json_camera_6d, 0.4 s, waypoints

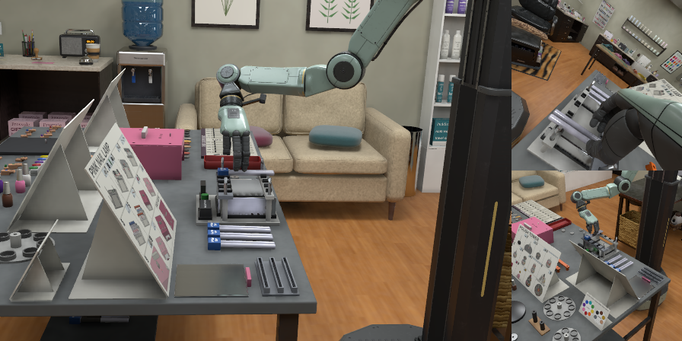R -46 -19 1732, -1 97 22, 10 22 -97, 24, tips 19 35 148, 31 78 150, 8 78 150, -13 52 68. Base. Camera 577, 4 -96 -27
{"arm": {"position": [-0.046, -0.019, 1.732], "rotation": [0.995, -0.013, 0.099, 0.100, 0.222, -0.970], "gripper": 0.024, "thumb": [0.019, 0.035, 0.148], "index": [0.031, 0.078, 0.150], "middle": [0.008, 0.078, 0.150], "ring": [-0.013, 0.052, 0.068]}, "base": [0.000, 0.000, 0.000]}

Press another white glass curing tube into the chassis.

{"arm": {"position": [-0.017, 0.026, 1.583], "rotation": [0.994, 0.024, 0.111, 0.101, 0.243, -0.965], "gripper": 0.026, "thumb": [0.019, 0.034, 0.149], "index": [0.031, 0.079, 0.150], "middle": [0.008, 0.079, 0.150], "ring": [-0.013, 0.048, 0.079]}, "base": [0.000, 0.000, 0.000]}
